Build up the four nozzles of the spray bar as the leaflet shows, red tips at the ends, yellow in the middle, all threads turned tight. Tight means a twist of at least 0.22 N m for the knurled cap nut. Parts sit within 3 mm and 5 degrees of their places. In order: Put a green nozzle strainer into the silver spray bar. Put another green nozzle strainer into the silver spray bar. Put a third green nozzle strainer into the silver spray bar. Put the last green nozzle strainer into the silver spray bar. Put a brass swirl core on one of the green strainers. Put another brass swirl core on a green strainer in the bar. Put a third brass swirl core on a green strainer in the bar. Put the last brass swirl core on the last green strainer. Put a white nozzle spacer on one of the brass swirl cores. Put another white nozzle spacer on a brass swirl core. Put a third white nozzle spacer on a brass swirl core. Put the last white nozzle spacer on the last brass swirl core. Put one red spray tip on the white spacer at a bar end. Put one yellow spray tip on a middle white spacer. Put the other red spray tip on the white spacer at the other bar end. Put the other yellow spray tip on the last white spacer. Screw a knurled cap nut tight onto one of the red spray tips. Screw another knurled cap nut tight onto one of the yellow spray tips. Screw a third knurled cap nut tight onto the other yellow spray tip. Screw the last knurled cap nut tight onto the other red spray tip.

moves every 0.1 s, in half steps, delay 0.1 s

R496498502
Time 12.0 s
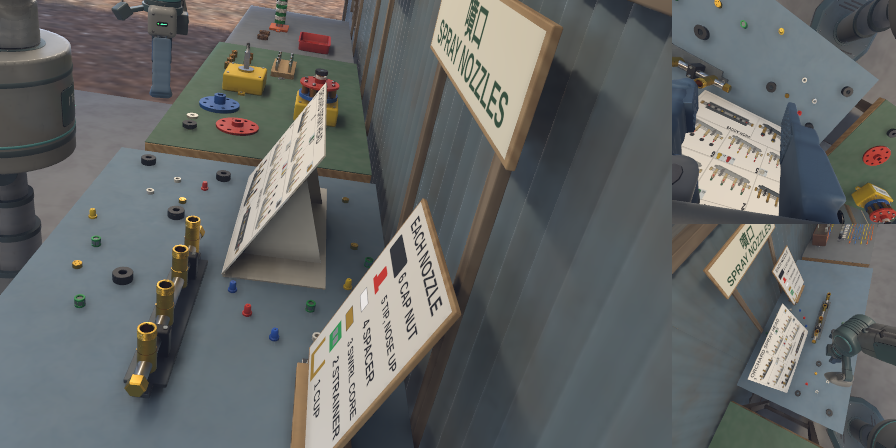C528 R429594526500600500475500597090e364472567

hold
Re507496497
Re510490493
R498498501e515484491
Re517482490
Re521478488
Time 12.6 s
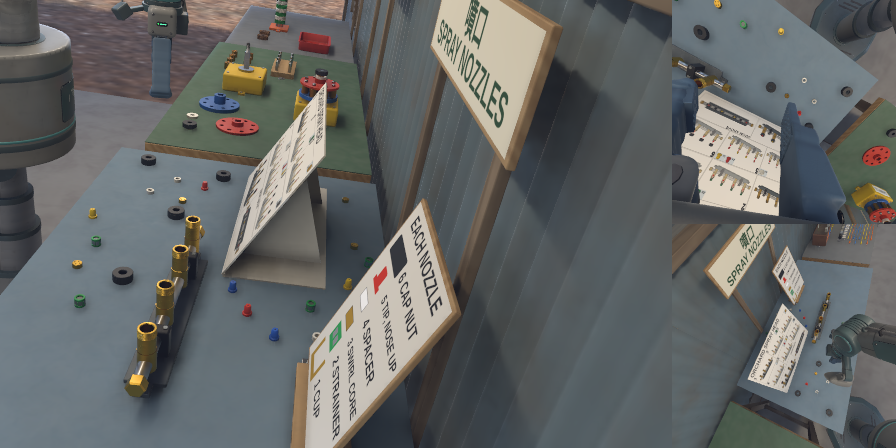C528 R429594526500600500475500597090e366470566

Re521476488
Re523476487
Re523476487
Re523476487
Re521480488
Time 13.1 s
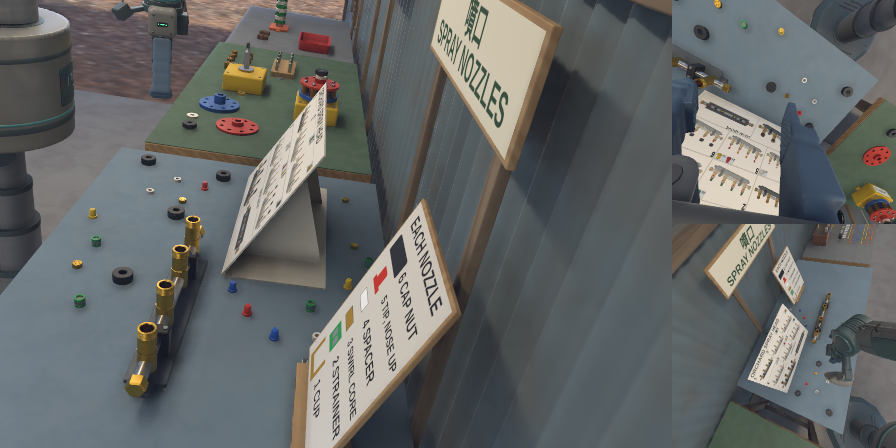C528 R429594525500600500475500597090e370463563

R497496503e517484490
Re514486491
hold
Re506496495
hold
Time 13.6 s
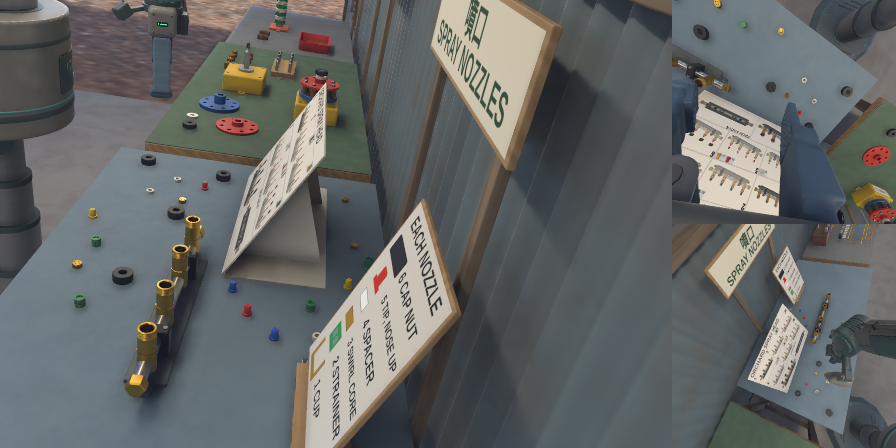C528 R429594526500600500475500597090e374459561

hold
hold
hold
hold
B500495500
B501487500
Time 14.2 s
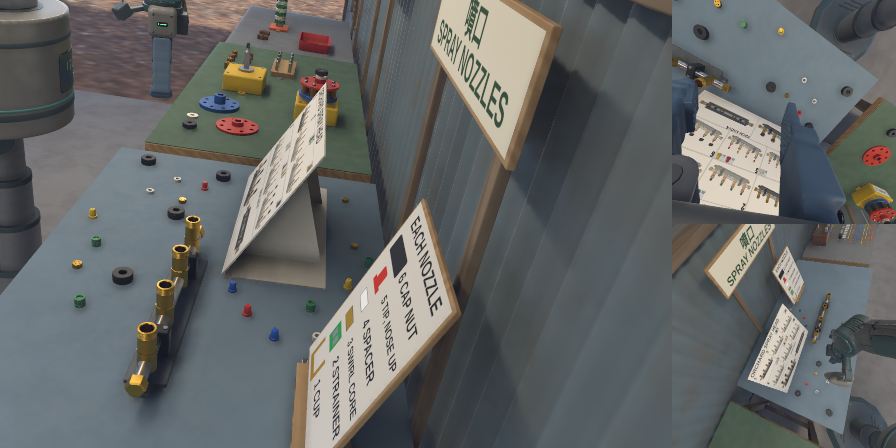C528 R429594526500600500475500597090e374459561

B502477500
B502467500
B502458500
B503451500
B504444500
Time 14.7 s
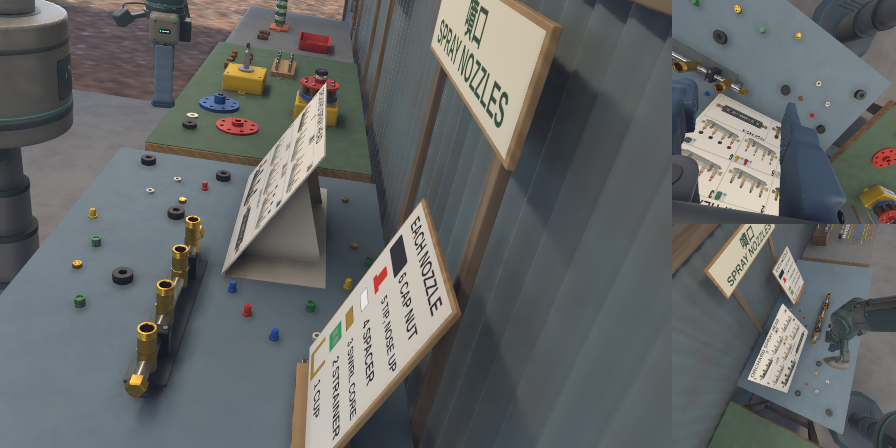C528 R434594511500600500475500597090e378459549

B504438500
B504433500
B505431500
B505429500
B505429501
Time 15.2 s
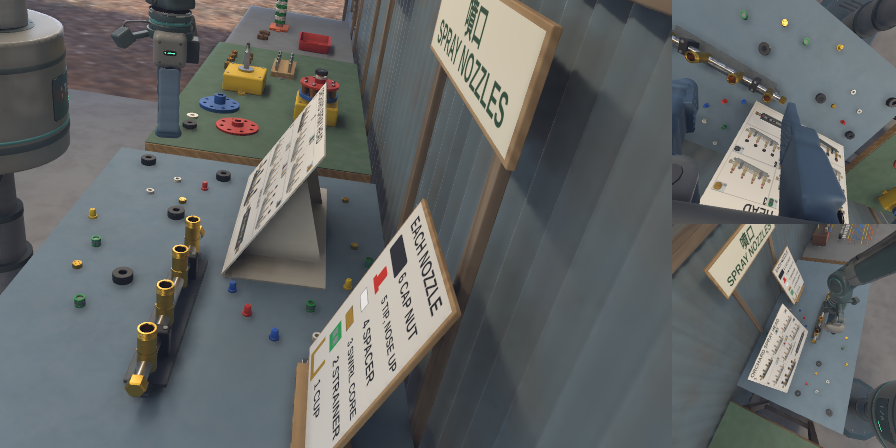C528 R444594480500600500475500597090e388459519

B504430501
R496496502 B504432500
B504436500
B504442500
B503449500
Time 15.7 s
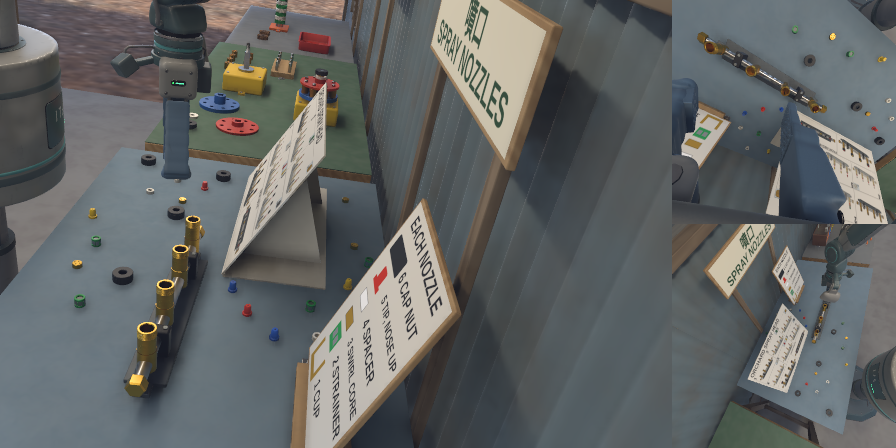C528 R455594447500600500475500597090e399458486

B503457500
B503465500
B502474500
B501484500
hold
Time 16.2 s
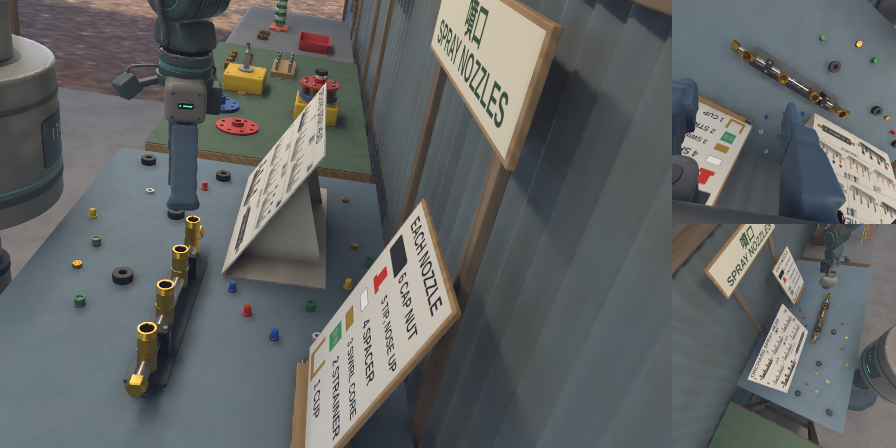C528 R461594429500600500475500597090e406458466

hold
hold
hold
hold
hold
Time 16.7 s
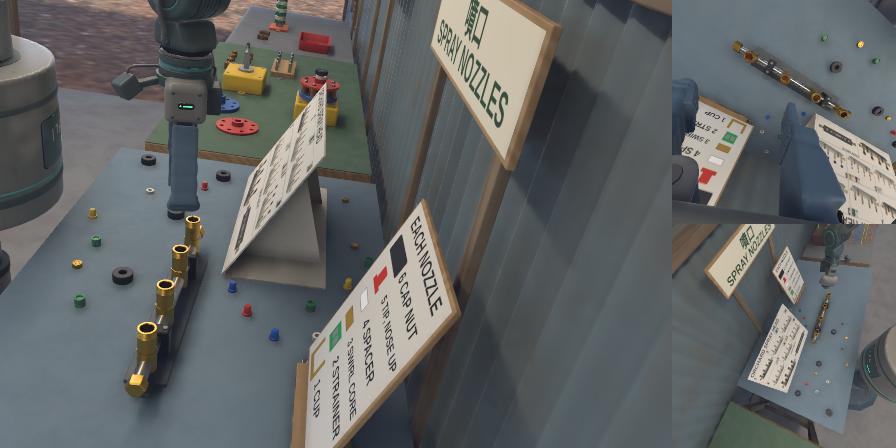C528 R461593429500600500475500597090e406458464

hold
R495498504500500500460
R485508516500502504460
R470522530500506509460
R453540550498510514460
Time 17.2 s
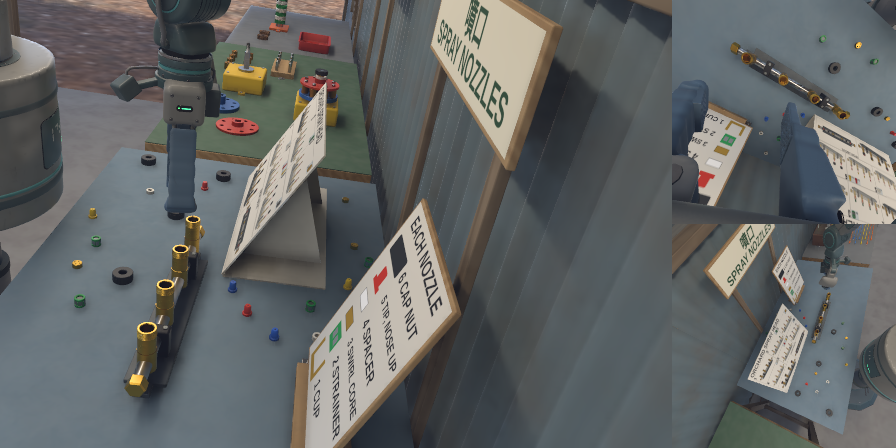C528 R460595431498600500476500597071e407459465

R437552564497514521462
R430556572499518527500
R428558573500520529500
R429558575501520530500
R427558576502520532500
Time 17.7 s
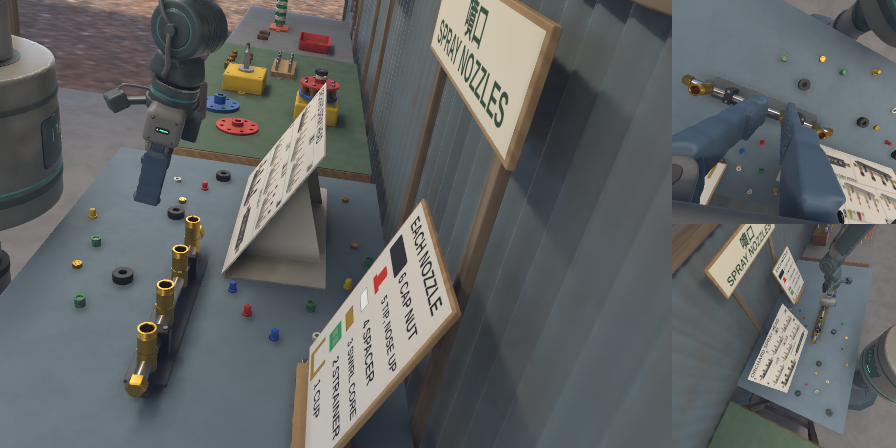C528 R444609447478598500490497599020e414463468

R430556577502522532500
R429556575504522531500
R430556577505522531500
R430556577508522532500
R432558576507522530500
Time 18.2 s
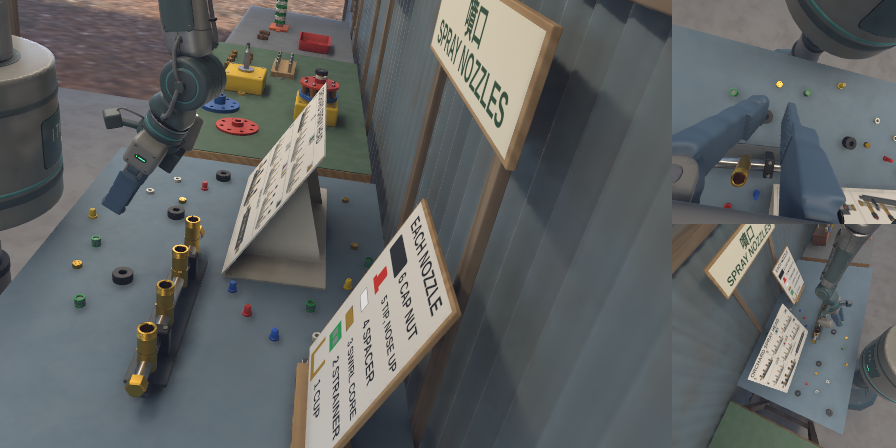C528 R427625466452587510511495599020e428476471

R433560575507522530500
R436564571508522527500
R444564564508520523500
R457558546508514516500
R472546530505510511500
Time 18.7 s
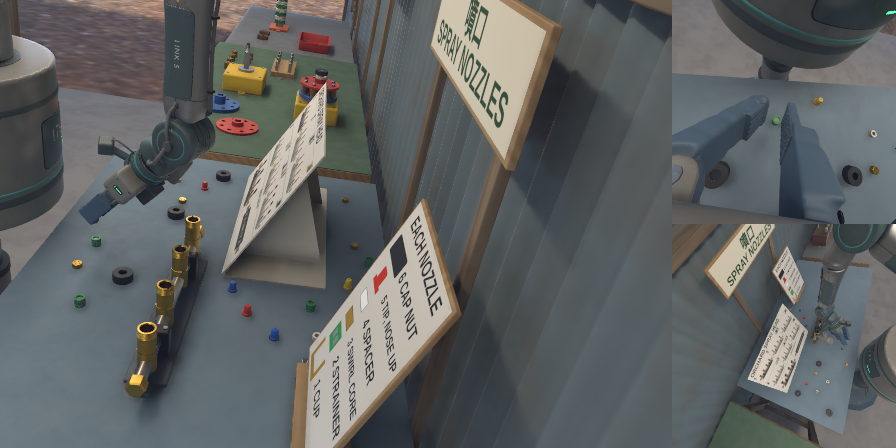C528 R411641484436573525530494595020e442497471

R487526515
hold
hold
hold
hold
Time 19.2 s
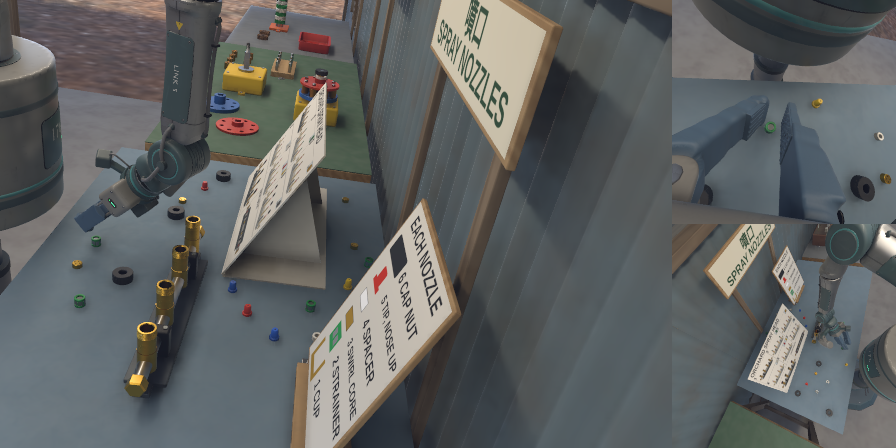C528 R409646486434570528533493594020e446506471

hold
R496496502
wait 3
R497512503
R498528505
R498534505
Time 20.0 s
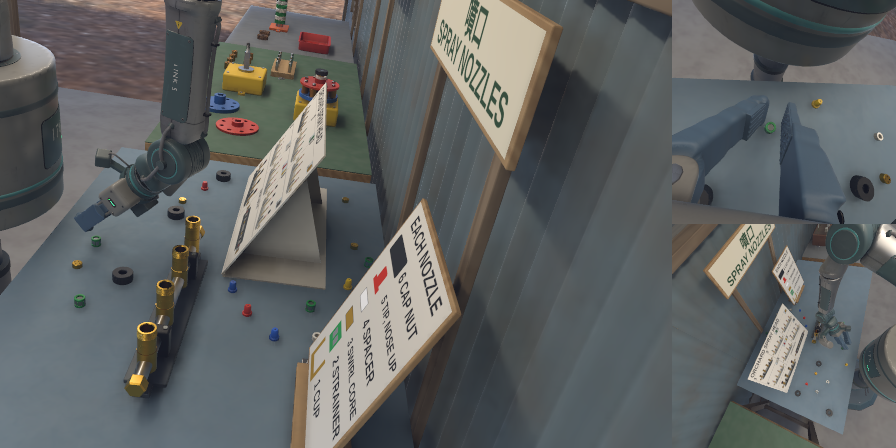C528 R409647487434570528533493594020e446506471

R499530503
R498522501
R498516501
R498510501
R498506501
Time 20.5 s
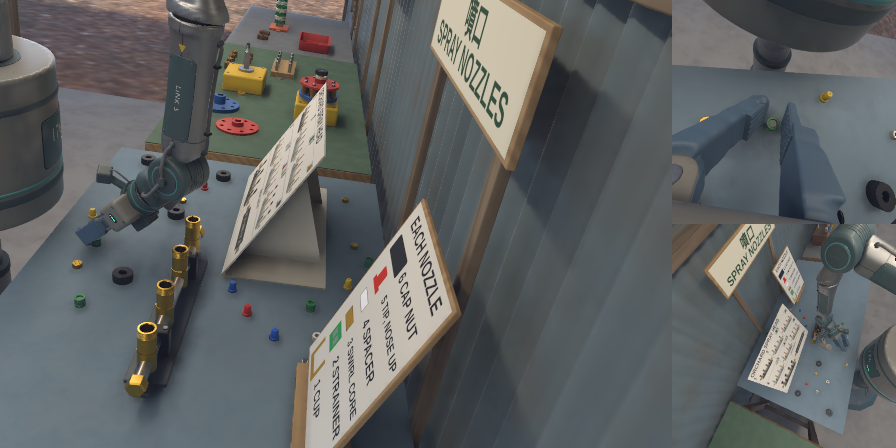C528 R409654487434570528533493594020e448514471

hold
hold
R496498502500500500491
hold
hold
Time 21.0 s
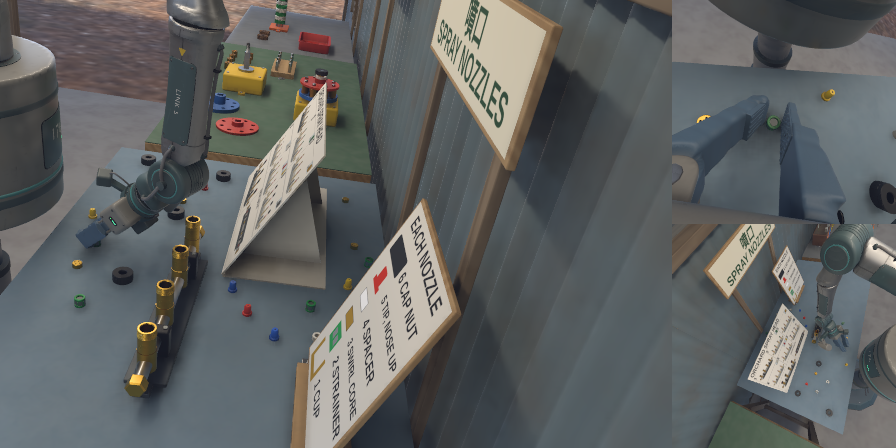C528 R409655487434570528533493594018e448515470

hold
hold
R499498503500500500495
R499498503500500500504
hold
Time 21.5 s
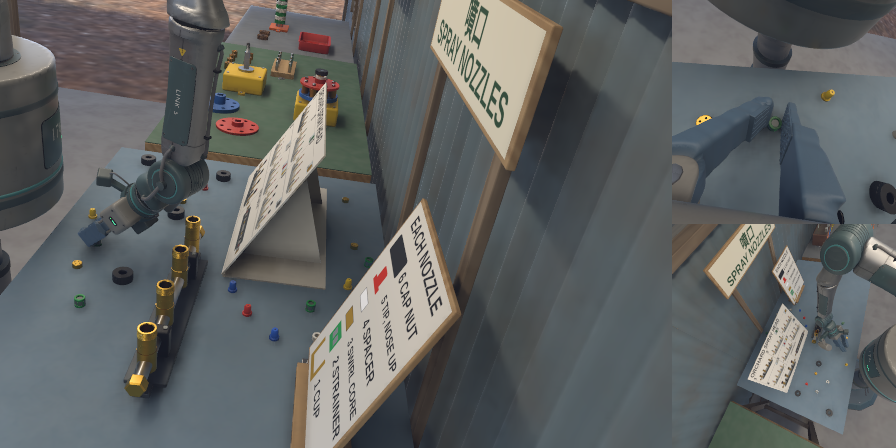C528 R409655487434570528533493594015e448515470

hold
R498478501499504498500
R505454502499512498500
R528430503502530499500
R550420503503548501500
R572422502502562499500
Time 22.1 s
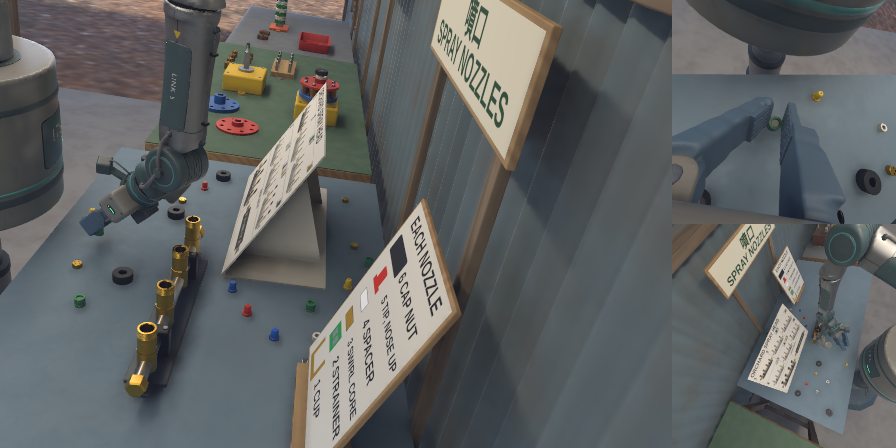C528 R411647488438571534542493591015e445507468

R579430503502566499500
R583438503504568498500
R584444501504568498500
R588446499503570497500
R590448498503570497500
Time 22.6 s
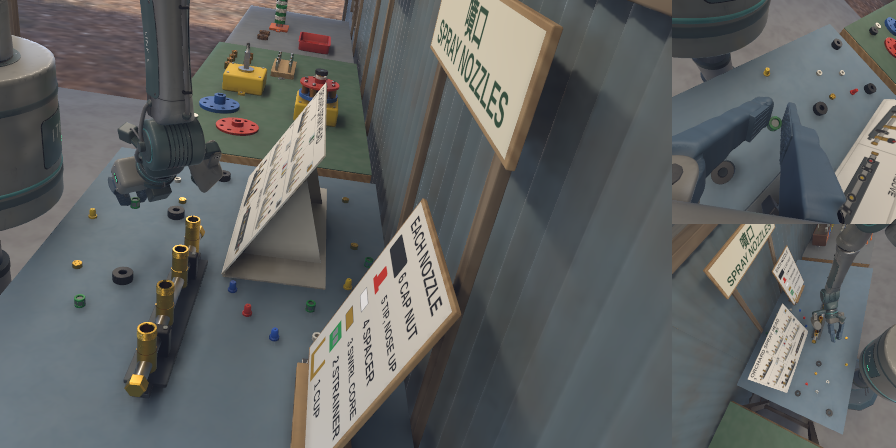C528 R431630488466570563583492555015e434492457

R594450498501566497500
R596456497501562497500
R580476496501550497500
R554498497501534497500
R526506499501518497500
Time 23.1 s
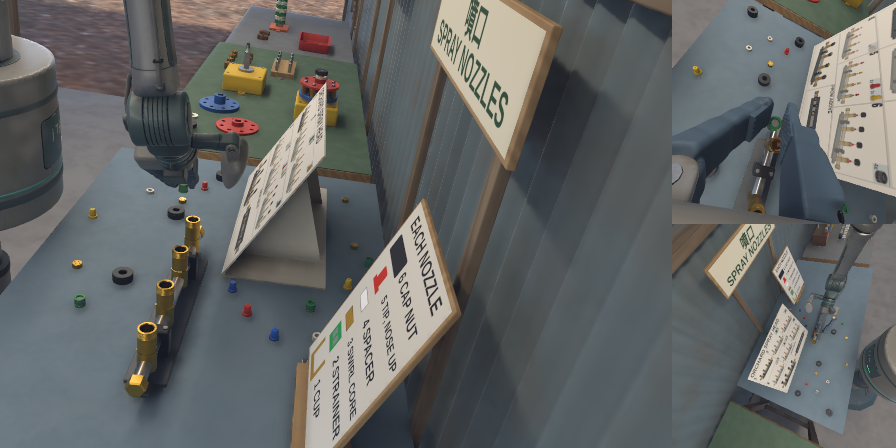C528 R454620487505570571599490503015e427483455

hold
hold
R496498502
hold
hold
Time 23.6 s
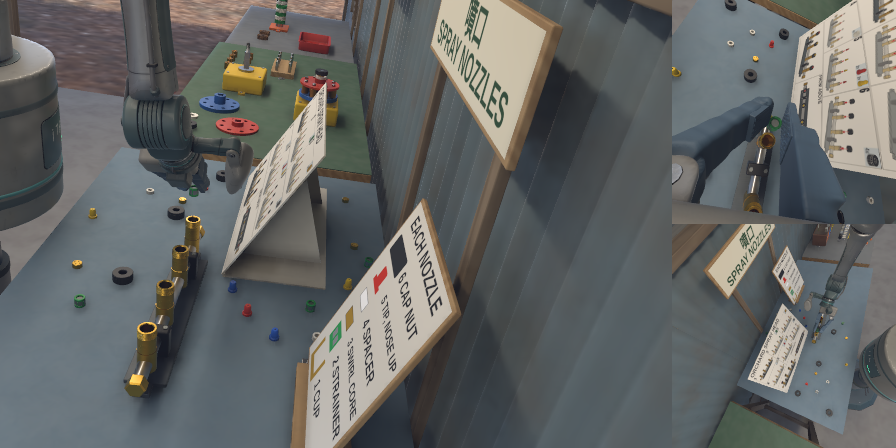C528 R458621486511569571599489495015e427484454

R500512491
R502528481
R503536479
R504534485
R499526494
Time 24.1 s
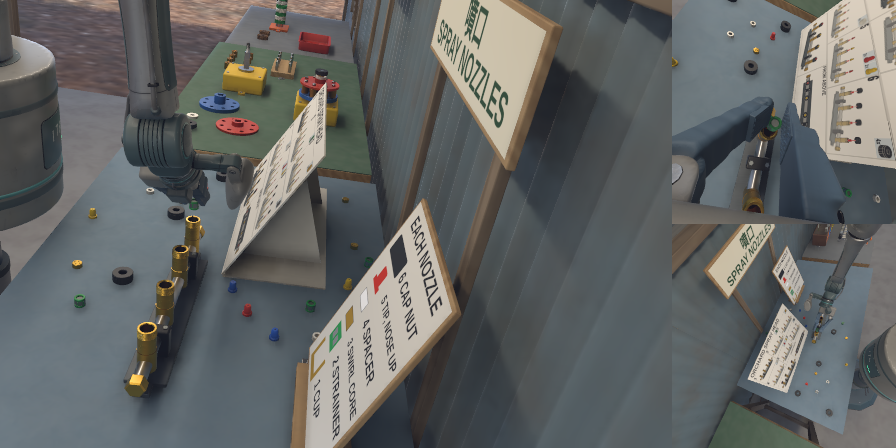C528 R459626483511569571599489496015e429489451

R497520499
R498512501
R499508503
R499504503
R496502502
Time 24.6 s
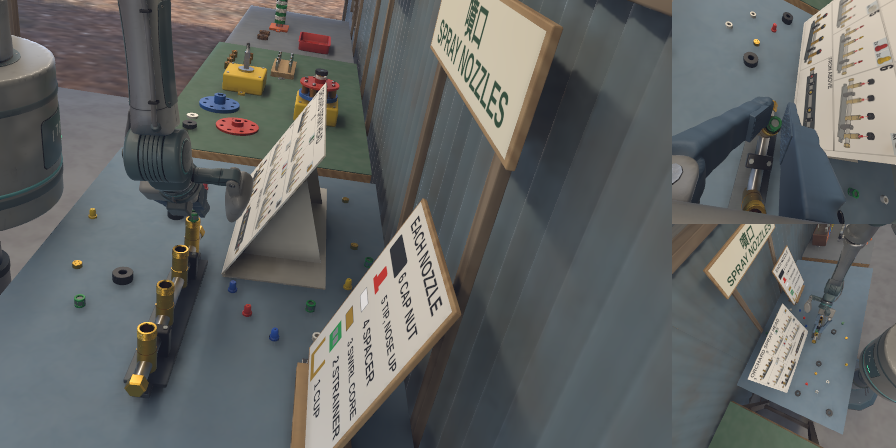C528 R459631482511569571599489495015e431494450

hold
hold
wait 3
R498498501500500500510
R498498501500500500505
hold
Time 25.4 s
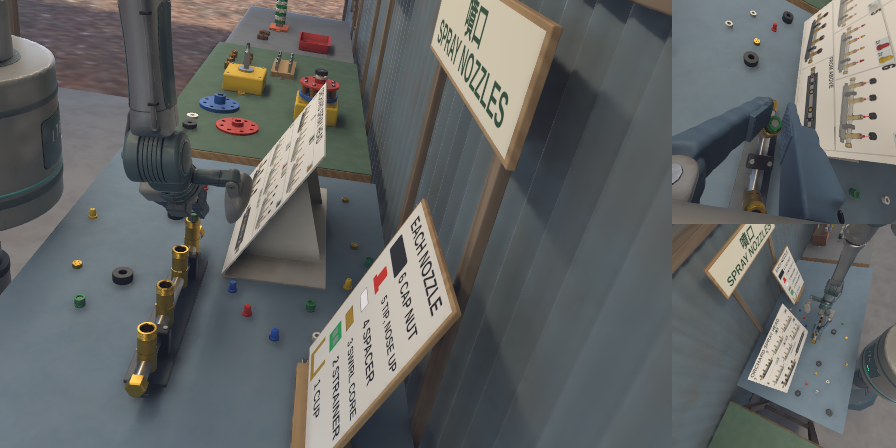C528 R459632482511569571599489495015e431494449

hold
hold
hold
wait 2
R499474503
R504448500500502500500
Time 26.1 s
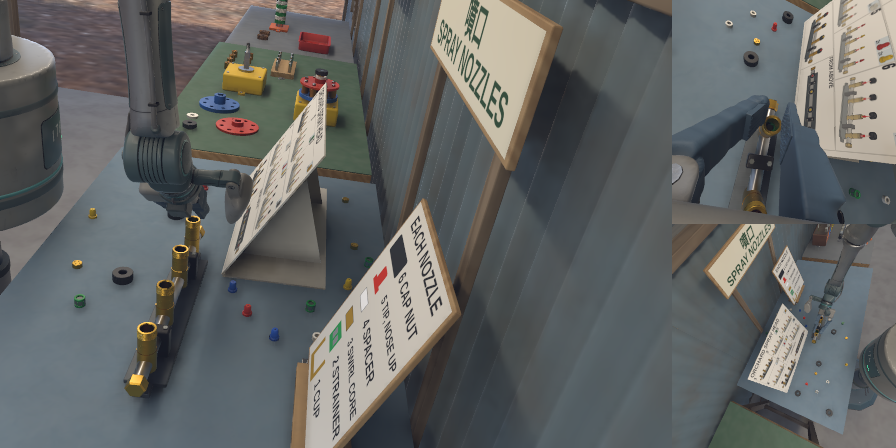C528 R459632482511569571599489495020e431495449

R526424490500510500500
R550416479500518500500
R571414467500524500500
R580418463501526502500
R585422460501530502500
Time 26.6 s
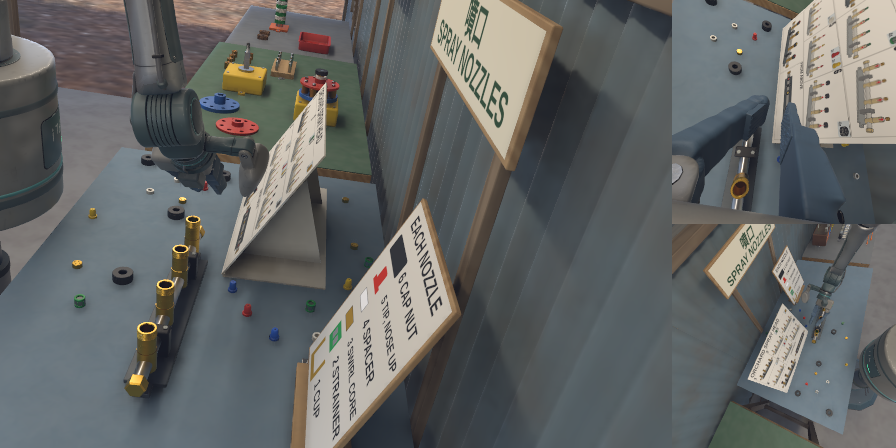C528 R468614478519570569598489485020e425481453

R588424461500532500500
R587426460500532500500
R589428459502532499500
R590434456502534499500
R594446454499536498500
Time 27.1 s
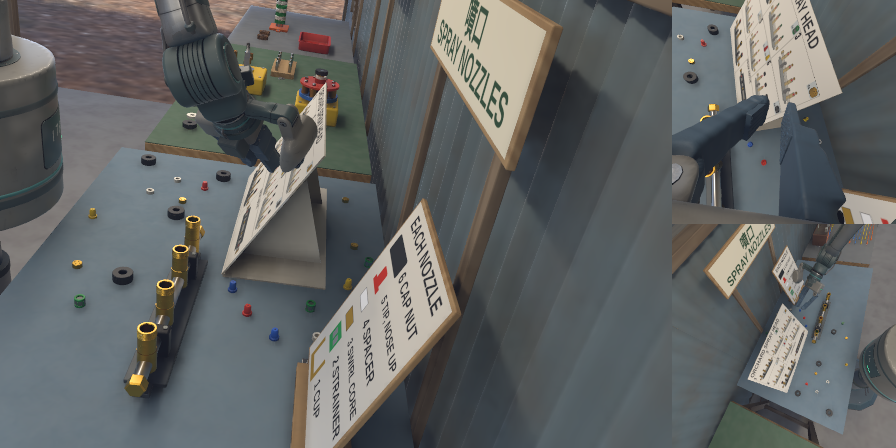C528 R491596467535570562591491459020e420473457

R595480454499536498500
R591520458500536500500
R566566467500536500500
R539596480500534500500
R515614489499534498500
